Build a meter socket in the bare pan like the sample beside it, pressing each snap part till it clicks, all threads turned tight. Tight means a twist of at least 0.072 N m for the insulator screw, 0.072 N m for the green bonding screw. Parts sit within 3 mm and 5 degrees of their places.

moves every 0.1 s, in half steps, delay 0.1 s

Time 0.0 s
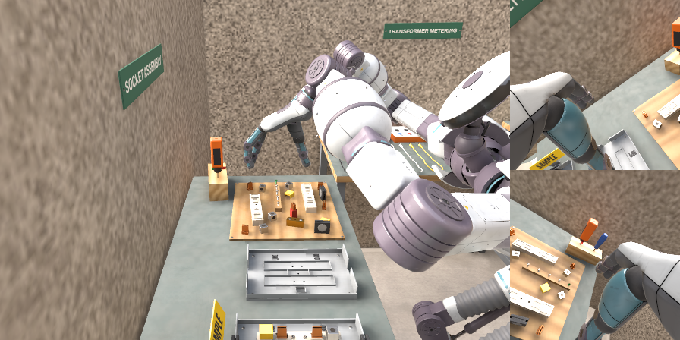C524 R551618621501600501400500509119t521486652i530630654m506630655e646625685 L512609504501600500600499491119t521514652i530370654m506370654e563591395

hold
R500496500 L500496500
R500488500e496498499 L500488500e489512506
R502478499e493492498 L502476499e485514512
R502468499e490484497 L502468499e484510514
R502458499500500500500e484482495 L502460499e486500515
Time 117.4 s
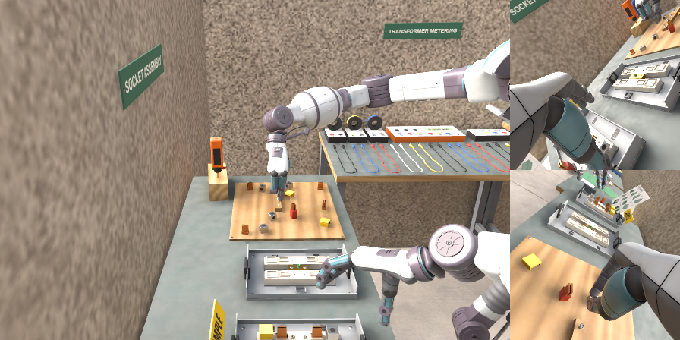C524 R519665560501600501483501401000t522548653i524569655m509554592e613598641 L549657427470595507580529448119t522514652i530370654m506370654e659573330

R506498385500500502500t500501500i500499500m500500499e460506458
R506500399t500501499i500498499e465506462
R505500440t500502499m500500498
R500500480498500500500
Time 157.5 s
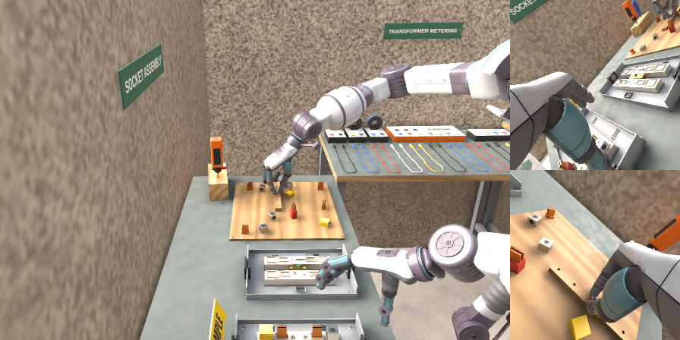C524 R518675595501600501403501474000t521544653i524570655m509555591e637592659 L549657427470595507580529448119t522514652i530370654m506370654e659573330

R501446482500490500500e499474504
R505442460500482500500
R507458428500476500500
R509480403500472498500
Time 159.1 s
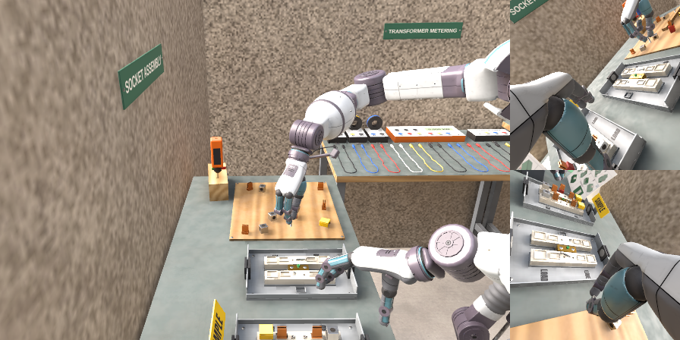C524 R524664523500600501443501418000t521544653i524571655m509555591e606593636 L549657427470595506580529448119t521514652i530370654m506370654e659573330

R510500388498470498500e444510429
R510500388498470498500e446510424
R510500388500470500500e447510420
R510500386500470502500e448510416
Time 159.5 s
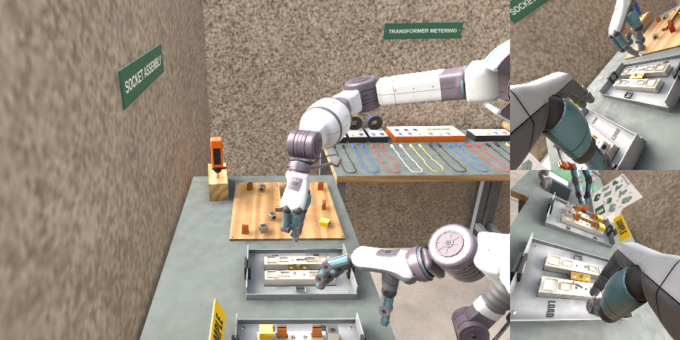C524 R527664497500600501463501407000t521544653i524571655m509555591e592596617 L549657427470595506580529448119t521514652i530370654m506370654e659573330

R511500390500472500500e454512415
R509506403500474500500e461512422
R506518434500482500500
R504530467498488500500
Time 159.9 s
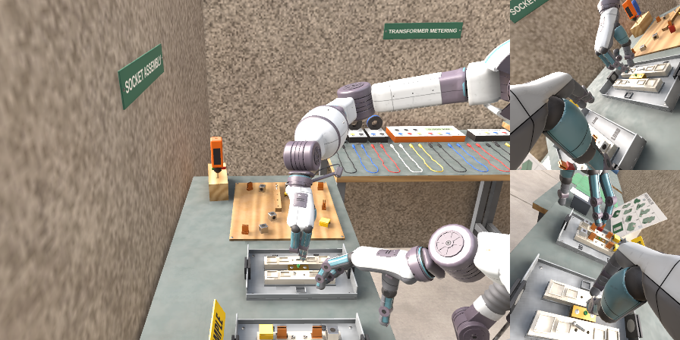C524 R528666478500600502480502402000t521544653i524571655m509555591e584598601 L549657427470595507580529448119t521514652i530370654m506370654e659573330

R502526489
R500516498
hold
hold
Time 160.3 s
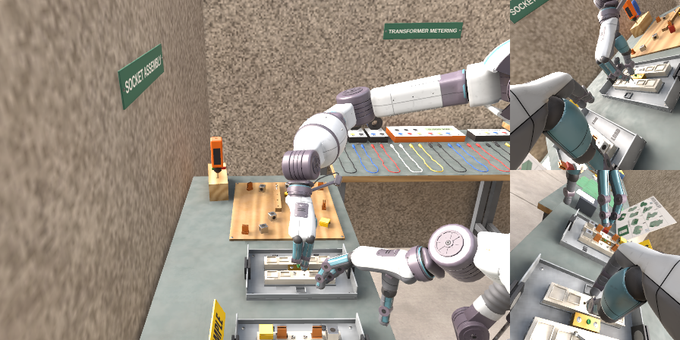C524 R528669477500600501483501402000t521544653i524571655m509555591e584601600 L549657427470595507580529448119t522514652i530370654m506370654e659573330

hold
hold
hold
hold
hold
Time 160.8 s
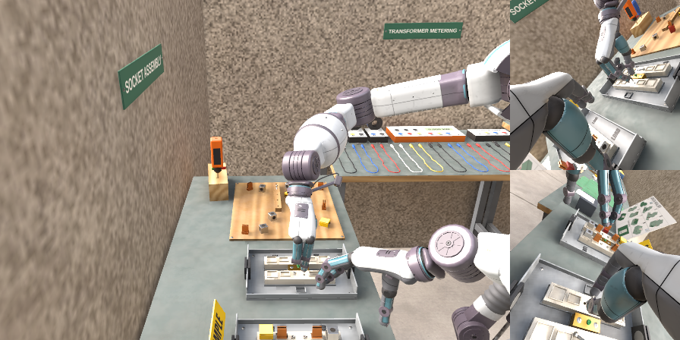C524 R528669477500600501482501402000t521544653i524571655m509555591e584601600 L549657427470595507580529448119t522514652i530370654m506370654e659573330

R502506500
R502512500
R502514500
R500510500
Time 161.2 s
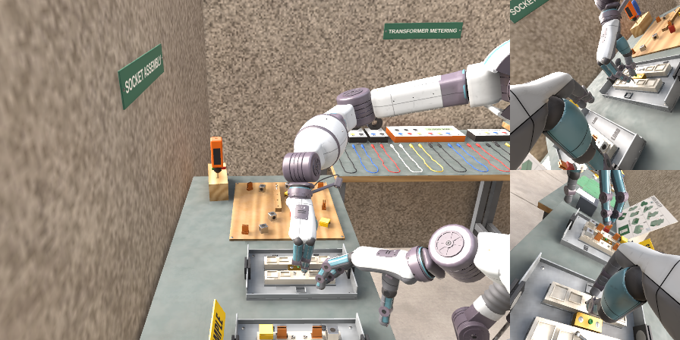C524 R529671477500600501482501402000t521544653i524571655m509555591e584601600 L549657427470595507580529448119t521514652i530370654m506370654e659573330

hold
hold
R500500500
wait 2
R500504500
R500510500
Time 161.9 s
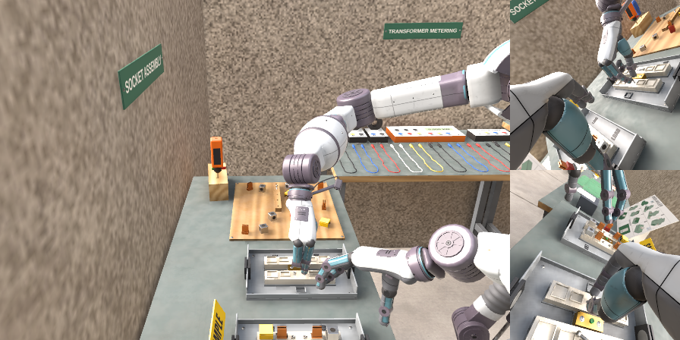C524 R529672477500600501482501402000t521544653i524571655m509555591e584602600 L549657427470595507580529448119t522514652i530370654m506370654e659573330

R500514500
R500514500
R500508500
R500504500
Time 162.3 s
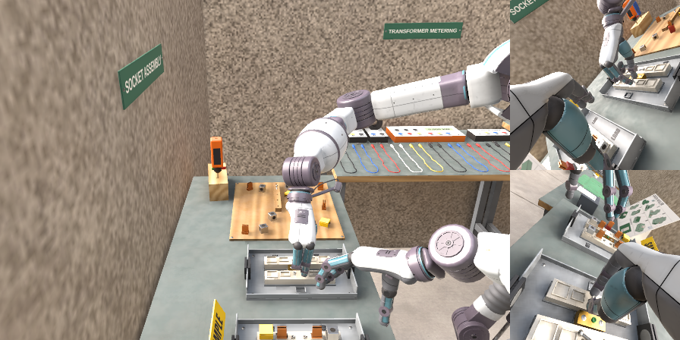C524 R529674477500600501482501402000t521544653i524571655m509555591e584604599 L549657427470595507580529448119t522514652i530370654m506370654e659573330

hold
hold
Ri500499500
Rt500501500i500499500
Rt500499500i500501500
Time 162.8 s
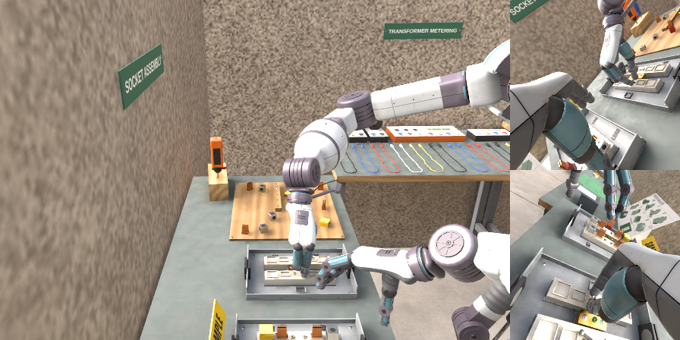C524 R529674477500600501482501402000t521544653i524571655m509555591e584604599 L549657427470595507580529448119t521514652i530370654m506370654e659573330

hold
Rt500498500i500502500
Rt500498500
Rt500497500i499504500
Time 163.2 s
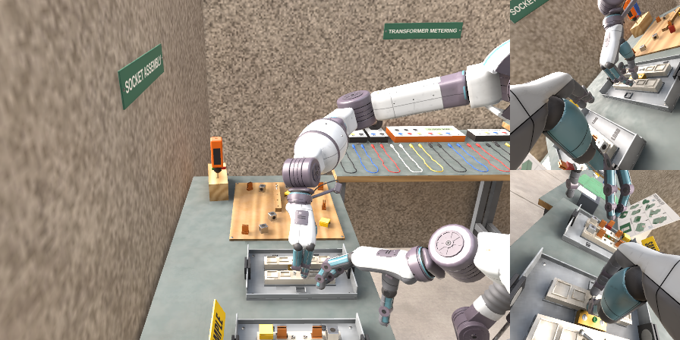C524 R529674477500600501482501402001t521543653i524572655m509555591e584604599 L549657427470595507580529448119t521514652i530370654m506370654e659573330

Rm500500501
Rm500500502
Ri500501500
hold
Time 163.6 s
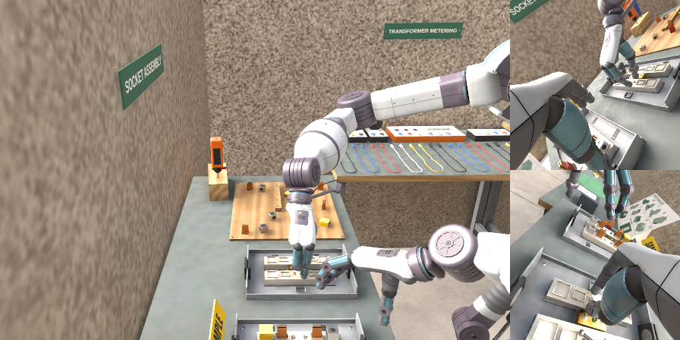C524 R529674477500600501482501402005t521540653i524576655m509555592e584604599 L549657427470595507580529448119t522514652i530370654m506370654e659573330

R500498500
R500492500
R500484500
R500474500
R500466502e495476505
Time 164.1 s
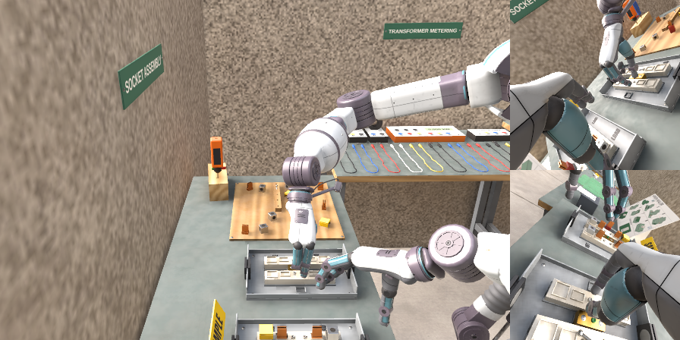C524 R528673477500600501482501402005t521540653i524576655m509555592e584603600 L549657427470595507580529448119t521514652i530370654m506370654e659573330

R500458502
R500454500
R502462500
R500476500
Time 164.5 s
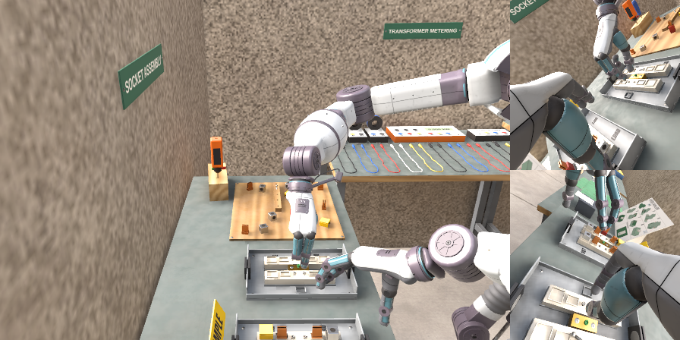C524 R529665477500600501482501402005t521540653i524576655m509555592e583599601 L549657427470595507580529448119t522514652i530370654m506370654e659573330

R500488500
hold
R500498500
hold
